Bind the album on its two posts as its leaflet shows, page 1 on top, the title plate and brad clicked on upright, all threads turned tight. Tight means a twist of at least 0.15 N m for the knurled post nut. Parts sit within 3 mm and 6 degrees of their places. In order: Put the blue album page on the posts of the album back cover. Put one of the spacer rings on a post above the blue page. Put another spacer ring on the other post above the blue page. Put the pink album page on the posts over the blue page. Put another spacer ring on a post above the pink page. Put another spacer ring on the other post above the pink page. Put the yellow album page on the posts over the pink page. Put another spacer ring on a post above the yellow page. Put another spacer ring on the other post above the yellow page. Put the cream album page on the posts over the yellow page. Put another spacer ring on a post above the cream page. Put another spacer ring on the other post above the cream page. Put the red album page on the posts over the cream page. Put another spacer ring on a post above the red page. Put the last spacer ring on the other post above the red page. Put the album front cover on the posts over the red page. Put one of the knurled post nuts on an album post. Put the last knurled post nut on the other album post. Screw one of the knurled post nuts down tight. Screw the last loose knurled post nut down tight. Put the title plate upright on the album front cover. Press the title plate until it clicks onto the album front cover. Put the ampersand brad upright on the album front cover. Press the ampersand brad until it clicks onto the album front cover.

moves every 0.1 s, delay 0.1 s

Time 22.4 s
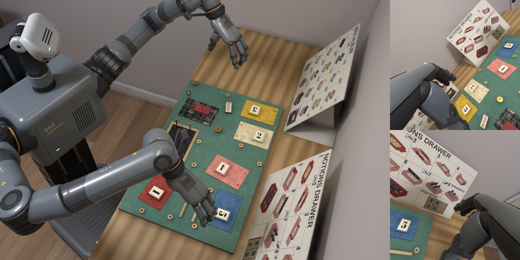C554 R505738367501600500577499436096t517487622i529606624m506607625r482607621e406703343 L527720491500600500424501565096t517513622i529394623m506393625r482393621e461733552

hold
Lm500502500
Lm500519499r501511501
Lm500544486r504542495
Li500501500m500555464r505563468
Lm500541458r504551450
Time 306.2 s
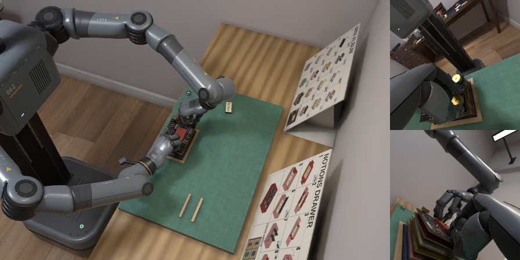C554 R486777443553559561539419544000t523544580i523537618m506544575r487541566e395722360 L498776464499600498598500483016t517471623i525437624m506439623r486457556e456708510

L501500501502542499500t499500500i500499500m500499500
L501501502501527499500t499501500m500499500
L502501502500511499500t499502500i500499500m500498500
L502500502t500502500i500498500m500497500
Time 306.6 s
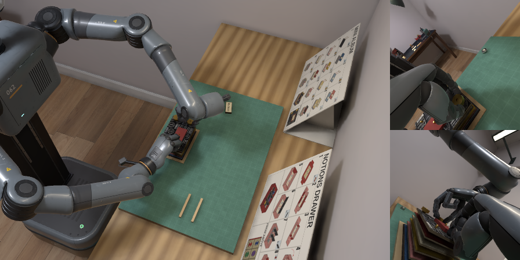C554 R486777443553559561539419544000t523544580i523537618m506544575r487541566e395722360 L498776464499600500572500430019t517472623i525435625m506438624r486457556e456706506

Lt500503500i500497500m500496500
Li500497500
Lm500496501r500502504
Ri501510505 L501501502500490500500r500501505
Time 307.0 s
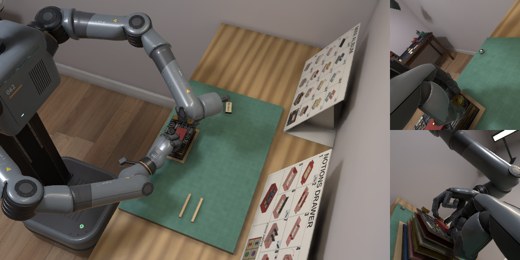C554 R486777443553559561539419544000t523544580i523537618m506544575r487541566e395722360 L498776464500600500570500429025t516475623i525432625m506434624r486457556e456706506

L502501502500476500500m500497500r500500506
L502501502500464500500r500501506e500502502
L501501503500455500500m500499500r500501505
L501501503500451500500
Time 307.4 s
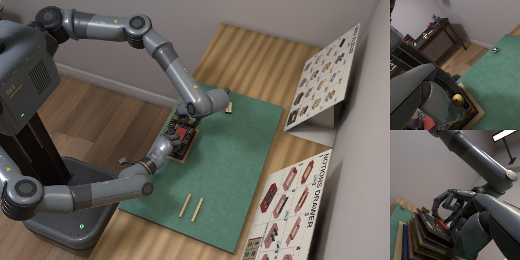C554 R486777443553559561539419544000t523544580i523537618m506544575r487541566e395722360 L498776464500600500585500448027t516475623i526431625m506431624r487458562e456707506

L501502503499450500500r500500502e501496531
Ri501509505 L501501503499450499500
L501500503499449500500
L501500503499450500500e492489547
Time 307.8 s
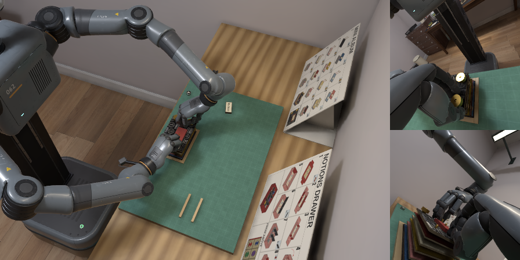C554 R486777443553559561539419544000t523544580i523537619m506544575r487541566e395722360 L498776464501600501596499529028t516475623i526431625m506431624r487459566e456706519

L501500502499450500500
Ri501510505 L500500502499450499500e484483546
Ri501511505 L500501502499450499500
L500500502498453499500e481477533
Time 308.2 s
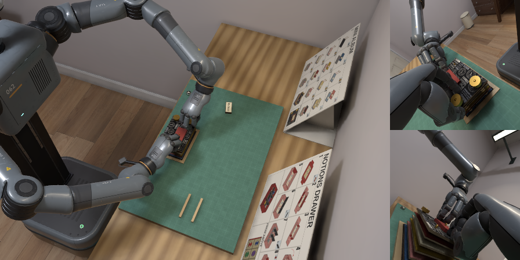C554 R486777443553559561539419545000t523544581i523537619m506544575r487541566e395722360 L498776464500600501549499587028t516475623i526431625m506431624r487459567e451700539

Ri501512505 L500500501499457499500
L500500501499462499500
L500501500499470499500
L500501500499476499500e494477499
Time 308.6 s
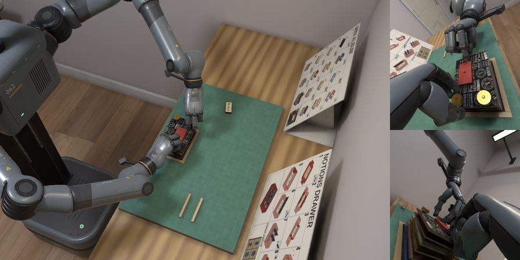C554 R486777443553559561539419544000t523544580i523538618m506544575r487541566e395722360 L498776465500600501484499599028t516475623i526431625m506431624r487459567e444690550

Ri501511505 L500500501499477500500
Ri501511505 L499500500499478500500e496495503
Ri501510505 L498502500500476500500e496515513
L500502501500472500500e497526516
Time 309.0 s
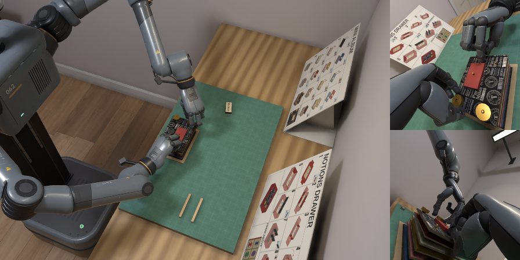C554 R486777443553559561539419544000t523544580i523538618m506544575r487541566e395722360 L497776464500600501450499587028t516475623i526431625m506431624r487459567e441684550

Ri501509505 L502501502499468500500e498528514
Ri501508505 L502500501499464499500
L502500500499456499500
Ri501509504 L502500499499451499500e515509480
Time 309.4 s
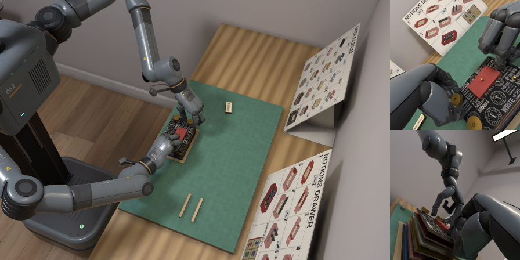C554 R486777443553559561539419544000t523544580i523537618m506544575r487541566e395722360 L497776464500600501416499554028t516475623i526431625m506431624r487459567e441694555

L502501499500450500500
Ri501510504 L502500499500450500500
Ri501510505 L501501500500450500500e519505462
L501501500500450500500
